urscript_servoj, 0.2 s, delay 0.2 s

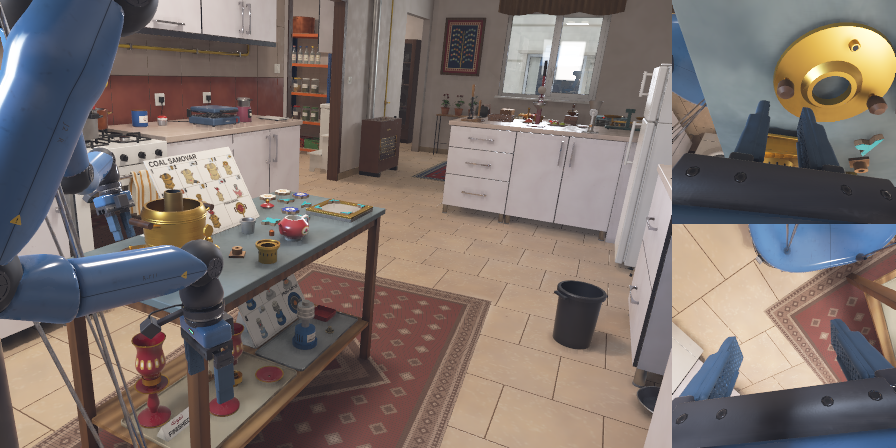R joints -14 -37 120 -1 -80 14, 209 -188 798, 5 0 -100, 0 100 0, 94. L joints 61 17 74 15 -104 -130, 327 549 836, 11 -32 -94, 95 32 0, 31. Torso joints 747. Base. Camera -145 -882 1330, 64 70 -30, 75 -66 5
servoj([-0.2379, -0.6494, 2.0896, -0.0151, -1.3902, 0.2408]) # right
rq_move(0) # right
servoj([1.0698, 0.3035, 1.2897, 0.2652, -1.8235, -2.2734]) # left
rq_move(170) # left
set_torso([0.747])
set_base([0.000, 0.000, 0.0000])

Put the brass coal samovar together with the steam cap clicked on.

servoj([-0.2390, -0.6491, 2.0898, -0.0153, -1.3909, 0.2420]) # right
servoj([1.0687, 0.3003, 1.2768, 0.2646, -1.8078, -2.2755]) # left
set_base([0.000, 0.000, -0.0002])
